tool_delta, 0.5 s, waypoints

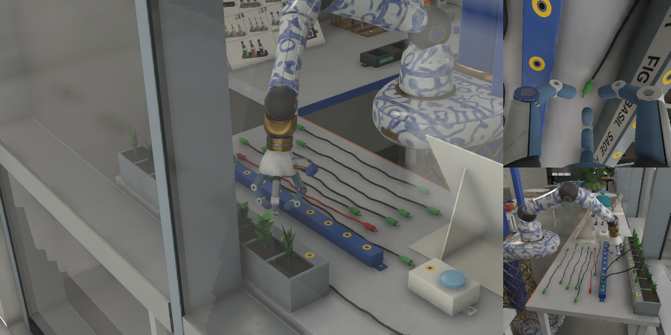R 12 963 1594, -7 98 -21, -92 -15 -37, 36, tips 0 -26 133, 22 13 133, -22 13 133. Base. Camera 1013, -2 47 88, 100 5 0

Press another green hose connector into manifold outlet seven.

R501498512500501498501t500500500i501500501m500500500 B500500500
